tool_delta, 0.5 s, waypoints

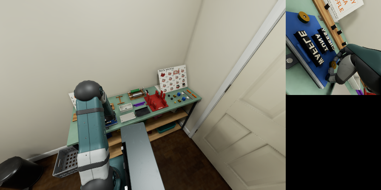R -272 780 546, 22 97 14, -52 0 85, 13, tips 17 26 106, 18 65 108, 6 44 75. Base. Head -105 41. Camera 797, 0 66 75, 100 0 0

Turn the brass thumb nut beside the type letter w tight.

R500499502500500500487t501515494i502486493m500500495 B500500500
